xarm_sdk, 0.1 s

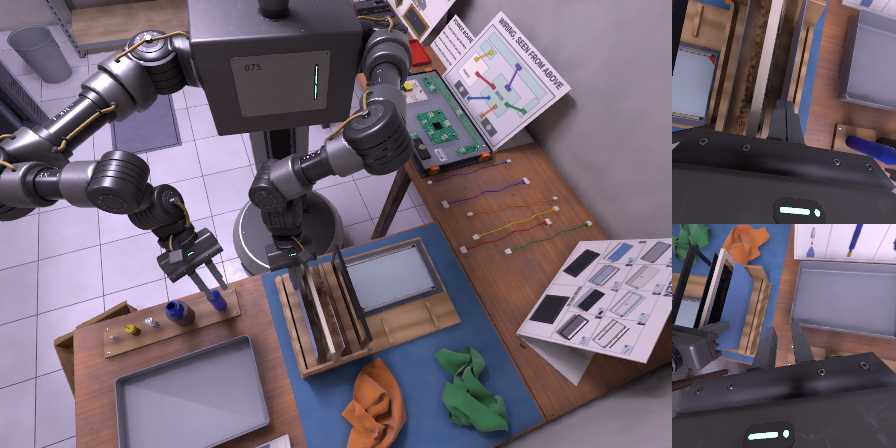R 536 -217 244, 57 30 -76, 46 -89 0, 22. L 525 -43 137, 53 5 -85, 10 -100 1, 0. Base. Camera 798 -79 977, -44 18 -88, 23 97 8
right.set_servo_cartesian([536.0, -216.7, 243.7, -179.7, -40.3, 27.0])
right.set_gripper_position(167)
left.set_servo_cartesian([524.8, -42.5, 137.2, 179.6, -32.2, 5.7])
left.set_gripper_position(0)
base.move(0.0, 0.0, 0.0)

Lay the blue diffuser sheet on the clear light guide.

right.set_servo_cartesian([535.6, -216.6, 244.0, -179.7, -40.3, 27.1])
left.set_servo_cartesian([522.8, -42.3, 171.1, 179.6, -32.2, 5.7])
